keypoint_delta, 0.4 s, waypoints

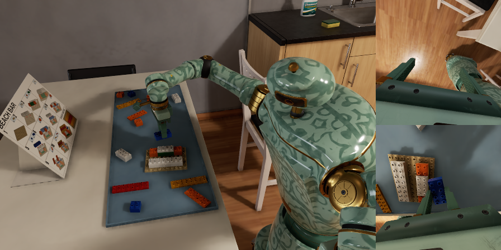R -133 706 993, 1 100 0, -35 0 93, 30. L 243 598 277, 0 100 0, -26 0 97, 110. Base. Camera 792, -3 56 83, 100 5 0

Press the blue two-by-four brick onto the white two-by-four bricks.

R512499405487499505515499492 L500500500500500500500501500 B500500500
